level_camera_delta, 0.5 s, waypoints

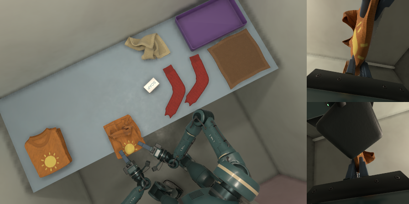R -67 1253 -63, -89 2 46, -1 -100 4, 9. L -168 1257 -112, -60 3 80, 1 100 -3, 13. Base. Camera 2061, 0 99 13, 100 0 0

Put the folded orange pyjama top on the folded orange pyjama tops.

R470336536464499480495 L467337534462499481493 B500500500
